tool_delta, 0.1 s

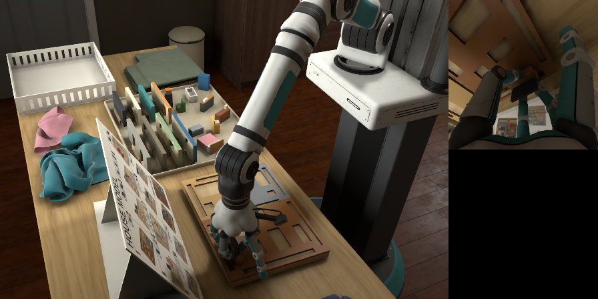R 52 814 712, 3 100 1, -93 3 -37, 16, tips 0 -17 146, 90 -29 145, 9 13 146, -10 13 146, -89 -29 145. Base. Camera 867, 2 60 80, 100 -3 0

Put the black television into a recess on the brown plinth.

R500500504500500500485t500511494i500500500m500493497r499493497l500500500 B500500500
